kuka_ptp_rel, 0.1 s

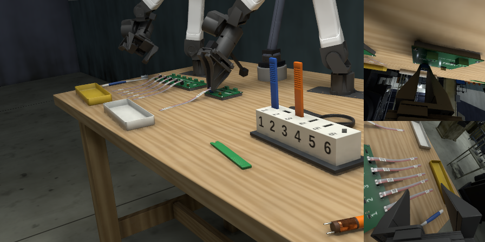R joints -57 -9 137 50 33 46, 295 -366 119, 71 44 -55, 70 -38 60, 75. L joints 67 11 121 21 127 50, 272 -14 26, 69 -10 -72, 15 99 0, 16. Camera 1161 946 334, -59 -75 -30, -76 64 -10

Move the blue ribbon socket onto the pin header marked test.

L: PTP_REL {A1 -0.31, A2 0.00, A3 -0.41, A4 0.62, A5 -0.68, A6 0.01}
L: GRIP(6.4)
